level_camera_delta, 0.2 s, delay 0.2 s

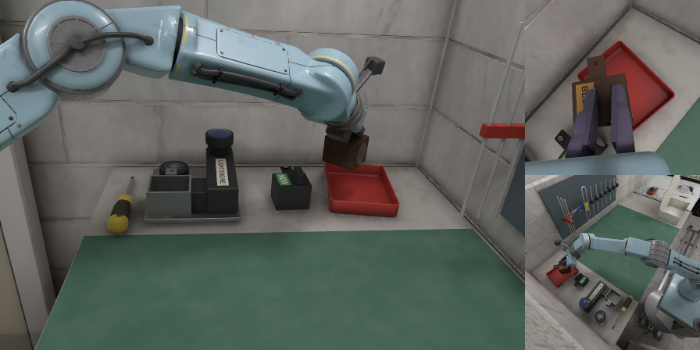R 186 278 745, 46 58 67, 83 -1 -56, 13. Base. Camera 433, 2 45 89, 100 -5 0

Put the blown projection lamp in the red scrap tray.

R533537506501505499487 B500500500
